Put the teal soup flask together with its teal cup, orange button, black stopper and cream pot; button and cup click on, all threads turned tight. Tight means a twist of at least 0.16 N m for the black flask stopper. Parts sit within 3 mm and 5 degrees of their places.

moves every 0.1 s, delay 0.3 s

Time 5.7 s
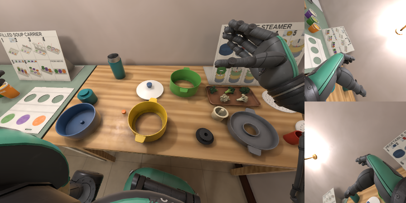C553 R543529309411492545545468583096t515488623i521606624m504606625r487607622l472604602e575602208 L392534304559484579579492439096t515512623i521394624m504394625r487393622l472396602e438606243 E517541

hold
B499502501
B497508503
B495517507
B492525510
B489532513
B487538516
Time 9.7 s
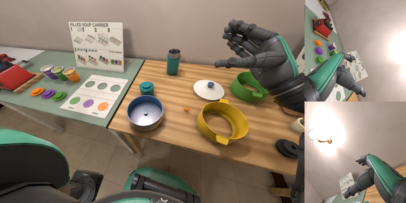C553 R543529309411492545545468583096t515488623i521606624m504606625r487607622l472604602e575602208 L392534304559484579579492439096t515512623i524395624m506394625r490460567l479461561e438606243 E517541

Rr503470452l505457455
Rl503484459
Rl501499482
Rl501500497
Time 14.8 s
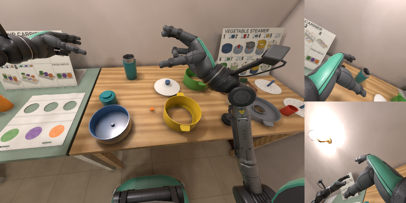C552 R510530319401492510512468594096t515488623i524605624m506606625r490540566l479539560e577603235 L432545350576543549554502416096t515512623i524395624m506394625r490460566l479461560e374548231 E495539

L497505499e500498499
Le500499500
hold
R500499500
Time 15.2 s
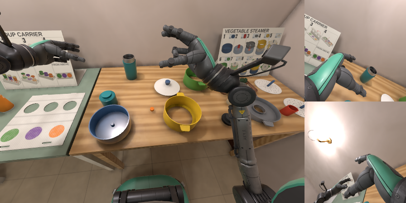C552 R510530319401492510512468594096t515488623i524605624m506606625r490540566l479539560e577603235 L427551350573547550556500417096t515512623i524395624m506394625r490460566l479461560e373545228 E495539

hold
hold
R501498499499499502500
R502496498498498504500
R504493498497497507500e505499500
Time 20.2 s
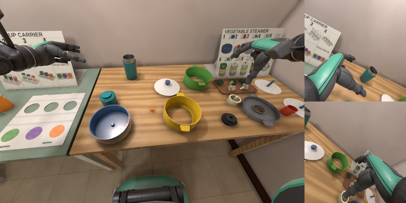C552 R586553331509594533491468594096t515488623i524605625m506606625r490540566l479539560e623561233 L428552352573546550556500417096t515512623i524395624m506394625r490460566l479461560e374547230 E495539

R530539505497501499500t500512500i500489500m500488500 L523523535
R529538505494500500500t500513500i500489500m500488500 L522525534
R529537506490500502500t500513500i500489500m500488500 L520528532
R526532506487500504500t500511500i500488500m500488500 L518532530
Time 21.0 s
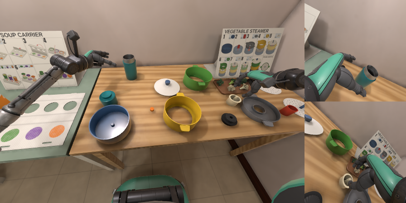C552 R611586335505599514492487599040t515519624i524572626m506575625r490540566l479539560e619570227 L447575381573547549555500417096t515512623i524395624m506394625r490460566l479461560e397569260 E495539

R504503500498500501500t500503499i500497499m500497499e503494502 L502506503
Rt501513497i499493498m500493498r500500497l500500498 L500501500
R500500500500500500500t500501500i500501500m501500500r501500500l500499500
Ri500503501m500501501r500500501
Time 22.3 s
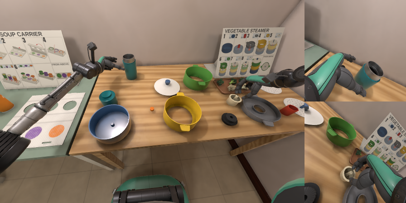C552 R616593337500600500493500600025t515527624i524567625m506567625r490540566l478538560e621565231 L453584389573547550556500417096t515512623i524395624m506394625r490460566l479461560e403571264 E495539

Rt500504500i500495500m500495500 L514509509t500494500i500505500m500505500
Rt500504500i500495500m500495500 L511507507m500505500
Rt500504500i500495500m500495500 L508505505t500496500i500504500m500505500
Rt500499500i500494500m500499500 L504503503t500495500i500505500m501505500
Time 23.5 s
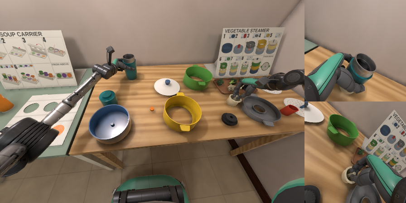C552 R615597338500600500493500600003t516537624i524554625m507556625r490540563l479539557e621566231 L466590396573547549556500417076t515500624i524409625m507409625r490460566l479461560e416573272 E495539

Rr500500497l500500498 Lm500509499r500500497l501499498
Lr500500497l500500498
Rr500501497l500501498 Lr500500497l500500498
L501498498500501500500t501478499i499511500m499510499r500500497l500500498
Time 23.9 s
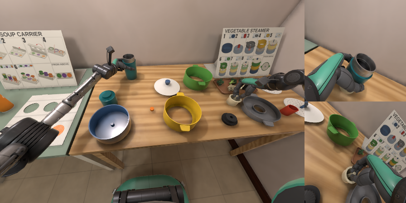C552 R615597338500600500493500600003t516537624i524554625m506556625r490540560l479539554e621566231 L466590396573547549556500417074t515498624i524410625m507409625r490460562l479461557e416573272 E495539

L504490492501504500500t502466497i499517500m499516498r500499498l500499498
Rr499501499l500501499 L508483484501507501500t502463496i499519500m499518498r500499498l500499498e483493495
L512485474501512501500t504462495i499520499m500519497l500499498
L515492466500516500500r499499498
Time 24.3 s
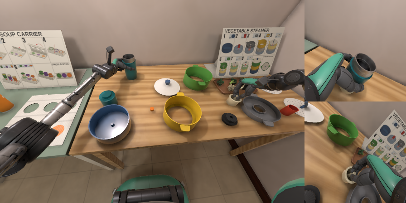C552 R615597338500600500493500600003t516537624i524554625m506556625r490541557l478540552e621565231 L466590396574547548555500417073t514498624i524410625m506409625r490460559l479460554e416573272 E495539

Rt499510497r500502499l500501499 L517497462500518499500l500499499
L518497462500518499500
L518498462501518500500r500498499
L518497462501519500500
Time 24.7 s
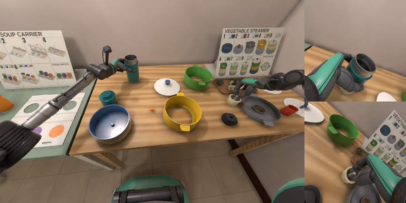C552 R615597338500600500493500600003t516537624i524554625m506556625r490542556l478541551e621566231 L473586381582548531535500406072t514497624i524410625m506410625r490459556l478459552e405570267 E495539

L518498464500518500500
L516498467500516499500
L512503476500512499500
L507507486500507499500
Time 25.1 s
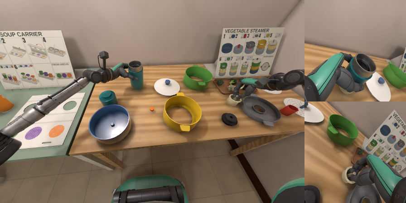C552 R615597338500600500493500600003t515537624i524554625m506556625r490543556l478542551e621566231 L480586366587548511512501401072t514497624i524410625m506410625r490457556l478458551e399568263 E495539

L503505494500504499500
hold
L500498500
hold
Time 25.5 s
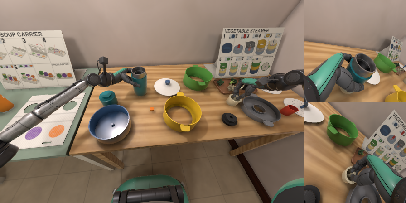C552 R615597338500600500493500600003t515537624i524554625m506556625r490543556l478542551e621566231 L485589356588547497497500400072t514497624i524410625m506410625r490457556l478458551e398570260 E495539

hold
L500501500
L500503500
L499504499t505462495
L499503499
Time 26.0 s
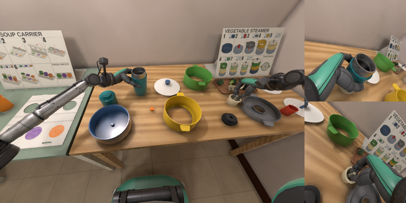C552 R615597338500600500493500600003t515537624i524554625m506556625r490543556l478542551e621566231 L485589356588547497496500400072t514497624i524410625m506410625r490457556l478458551e398570260 E495539

L499503500
L500503500
L500504499
L500499500
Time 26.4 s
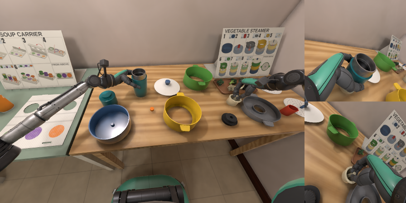C552 R615597338500600500493500600003t515537624i524554625m506556625r490543556l478542551e621566231 L485591356588547497496500400072t515497625i524410625m506410625r490457556l478458551e398571260 E495539

L500498499
hold
hold
hold
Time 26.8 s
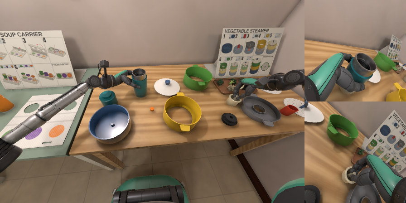C552 R615597338500600500493500600003t515537624i524554625m506556625r490543556l478542551e621566231 L485591356588547497496500400072t517497625i524410625m507410625r490457556l478458551e399572260 E495539

hold
Lt501462495m499518498
Lt500470498i499516500m499514499l500500499
Lt500478499i499512500m500510499
Lt500483500i499509501m500508500
Lt500487500i500507500m500506500
Lt500489500i500506500m500505500
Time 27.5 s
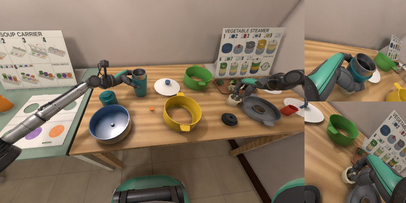C552 R615597338500600500493500600003t515537624i524554625m506556625r490543556l478542551e621566231 L485591356588547497496500400073t516497625i524410625m506410625r490457556l478458551e399571260 E495539

R500497500t499511496 Li500507500r500500501l501500501
R500483500500498500500t499512495 Lt500482500i499510500m500509499
R498467500500496500500 Lt500479499i499512500m500511499
R488460501500494500500m500493497 Lt500478499
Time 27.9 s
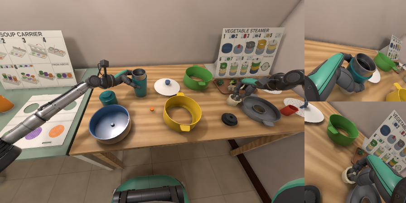C552 R615597338500600500493500600003t515537624i524554625m506556625r490543556l478542551e621566231 L485591356588547497496500400074t516498624i524409625m506409625r490457556l478458550e399571260 E495539

R476460502500492500500 Lr500500499
R463469504500491500500
R453479506500492500500
R450485507500492500500t500512496i499495498m500492496
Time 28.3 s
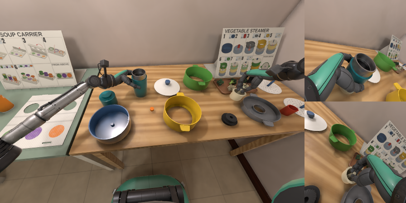C552 R612584338500600500486500599003t515538624i524554625m506556625r490543556l478542551e622561234 L485591356588547497496500400073t515498624i523410625m506410625r490457557l478458551e399571260 E495539

R449485506500492501500t500514495i499494498m500491496
R449485506500492501500t501516494m499490495
R448485507500491501500t501517494i498493498
R447484508500491500500
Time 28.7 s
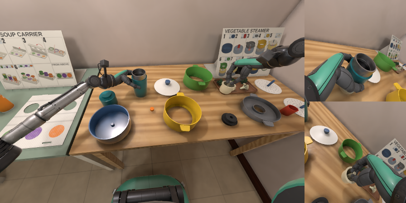C552 R592575341501600500473500596003t515538624i524554625m506556626r490543556l478542551e624552241 L485591356588547497496500400073t515498624i523410625m506410625r490457556l478458551e399571260 E495539

R447484507501492500500t501516494i498493497m500490495
R448484507501492501500t500513495i499494497m500491495
R448484506500491501500t500510496i499495498m500492496
R448484506500491500500
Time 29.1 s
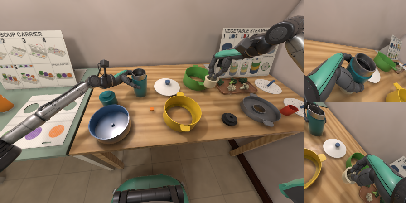C552 R566567345500600500460500592002t515539624i524554625m506556625r490543556l478542551e615558259 L485591356588547497496500400073t515498624i523410625m506410625r490457556l478458551e399571260 E495539

R449485507501492500500i498496499
R448487507501492501500m500493497
R448489506500492501500
R448491506500492500500
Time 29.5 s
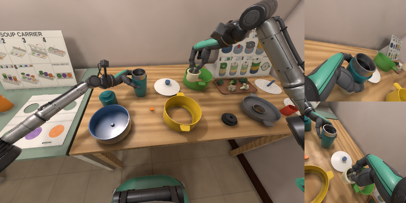C552 R546562347500600500449500586002t515538624i524554625m506556625r490543556l478542551e605560271 L485591356588547497496500400073t515498624i523410625m506410625r490457556l478458551e399571260 E495539

R447494507501492500500
R447497507501491500500t501512496i499495498m499492496
R447498506501491500500t501514495i499494497m499491495
R447499506501492501500t501516494i499493497m499490495
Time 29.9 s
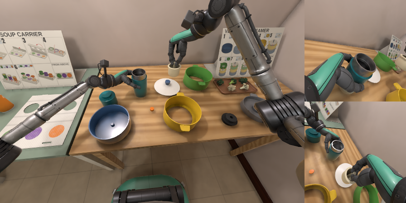C552 R520557351500600500438500578003t515538624i523554625m506556625r490543556l478542551e587557287 L485591356588547497496500400073t515498624i523410625m506410625r490457556l478458551e399571260 E495539

R448500507500492501500
R454500506500493500500
R462500505501494500500
R477500502
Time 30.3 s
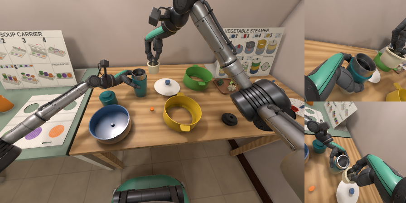C552 R497557354500600499428501570001t515538623i524554625m505555625r490543556l478542551e570554294 L485591356588547497496500400073t515498624i523410625m506410625r490457556l478458551e399571260 E495539

R491499501501499501500
Rt501513496i498494498m500492497
Rt500510497i498495498m501494497
hold
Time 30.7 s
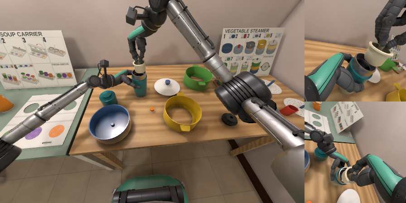C552 R486557355501600500424501565001t515538623i524554625m505555625r490543556l478542551e562552296 L485591356588547497496500400073t515498624i523410625m506410625r490457556l478458551e399571260 E495539

Rm500493497
hold
Lt499479499i500512500
hold
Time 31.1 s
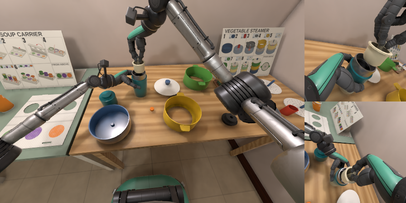C552 R486557356500600500424500565002t515538624i524554625m506556625r490543556l478542551e561552296 L485591356588547497496500400073t515498624i523410625m506410625r490457556l478458551e399571260 E495539

hold
R497509501502500500500
R495519502504500501500e506509497
R497524501e507512496
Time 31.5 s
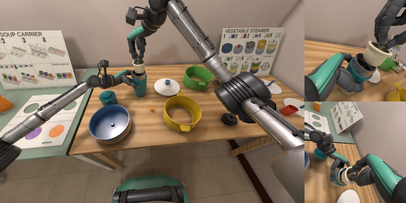C552 R486557356500600500424500565002t515538624i523554625m506555625r490543556l478542551e561552296 L485591356588547497496500400073t515498624i524410625m506410625r490457556l478458551e399571260 E495539

R500524500
R500524499
R500522499
R500517500
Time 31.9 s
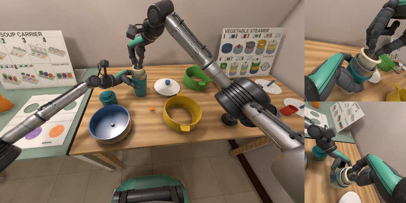C552 R485565357499600504424497565002t515538624i523554625m506555625r490543556l478542551e563555295 L485591356588547497496500400073t515498624i524410625m506410625r490457556l478458551e399571260 E495539

R500511500
R500506499
hold
Lt501479500
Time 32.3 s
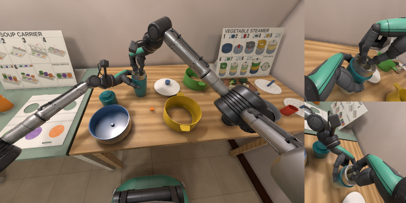C552 R485574357499600504424497565002t515538624i523554625m506555625r490543556l478542551e565561292 L485591356588547497496500400073t515498624i524410625m506410625r490457556l478458551e399571260 E495539

hold
R500499500
hold
hold
R500498500
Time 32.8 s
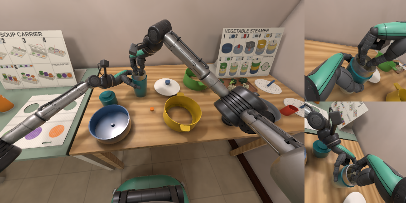C552 R485575357499600504424497565002t515538624i523554625m506555625r490543556l478542551e565561292 L485591356588547497496500400073t515498624i524410625m506410625r490457556l478458551e399571260 E495539

hold
hold
hold
Rt500505498i500498499m500496498
R500499499t501500500i500499500m500499500
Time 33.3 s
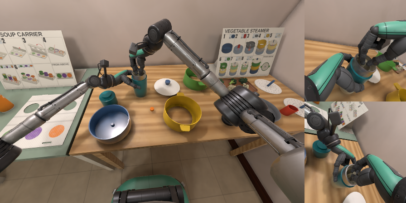C552 R485575357499600504424497565002t515538624i523554625m506555625r490543556l478542551e565561292 L485591356588547497496500400073t515498624i524410625m506410625r490457556l478458551e399571260 E495539

Rt500499500i500501500m500501500
R500499500t500499500i500502500m500502500
Rt500498500i500503500m500503500
Rt500497500i500503500m500503500
R501497499t500498500i499502500
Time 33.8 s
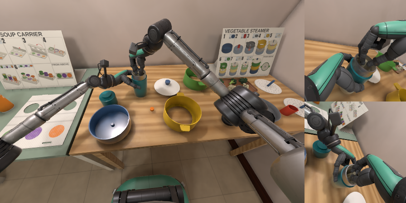C552 R485575356499600504424497565005t515536624i524555625m506556626r490543556l478542551e565561292 L485591356588547497496500400073t515498624i524410625m506410625r490457556l478458551e399571260 E495539

R506487496502500500500t500493500i500508500m500508500r500499502l500499501
R515479493504500501500t500488500i500513500m500513500r500498506l501497503
R530483487507500502500t500483500i500517500m500516499r500499504l501498504
R543493481509500503500t500482500i500518500m501517499r500497504l501499506
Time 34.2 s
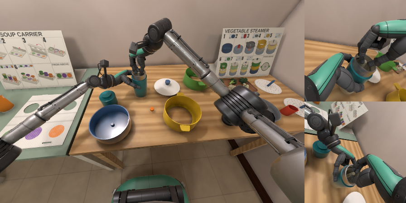C552 R485574356499600504424497565011t515533624i523559625m506560626r490543556l478542551e565561292 L485591356588547497496500400073t515498624i524410625m506410625r490457556l478458551e399571260 E495539

R548498478510499503500t500485500i500515500m501515500r500498504
R549499478510499503500l500500504
R549501479509500503500
R549504479508500502500i500502500r500500502
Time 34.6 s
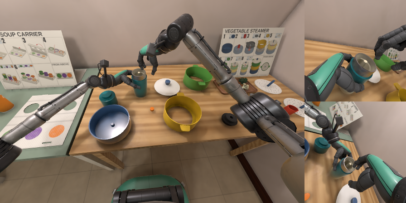C552 R499568350496599516425486564049t515515624i524579625m506579625r490540561l479540556e578563288 L485591356588547497496500400073t515498624i524410625m506410625r490457556l478458551e399571260 E495539

R548507479506500500500
R548509479504500499500
R547512480502500498500r500501501
R546515481500500497500l501499501
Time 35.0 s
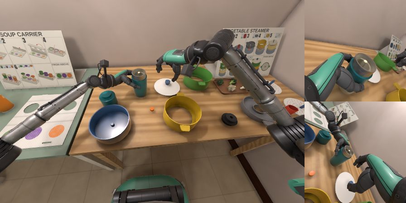C552 R520568342493595531425474561063t515508624i524585625m507586625r490539565l478540559e600568272 L485591356588547497496500400073t515498624i524410625m506410625r490457556l478458551e399571260 E495539

R541515484499501497500
R536513486499501498500e528449461
R532512487499500498500e523424466
R526510489498500498500e509410479
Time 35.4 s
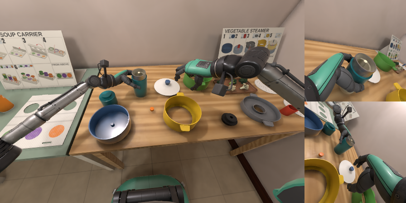C552 R540574334496594534425475561063t515508624i524586625m507586625r490540566l479539560e618560251 L485591356588547497496500400073t515498624i524410625m506410625r490457556l478458551e399571260 E495539

R522508490497500498500e499423486
R523507492
R525508491498501499500
R533511487495501499500
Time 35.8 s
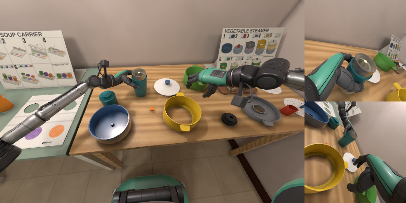C552 R553579328499595532424478561063t515508624i524586625m507586625r490540566l479539560e627529237 L485591356588547497496500400073t515498624i524410625m506410625r490457556l478458551e399571260 E495539

R542514484492500499500
R545516483490500499500
R545516482489500500500
R545516482488500500500
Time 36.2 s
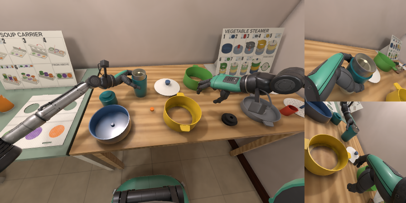C552 R568584322501597525424484563063t515508624i524586625m507586625r490540566l479539560e625511228 L485591356588547497496500400073t515498624i524410625m506410625r490457556l478458551e399572260 E495539

R544516483488499500500
R539515485490499500500
R531512488491500500500
R519507493
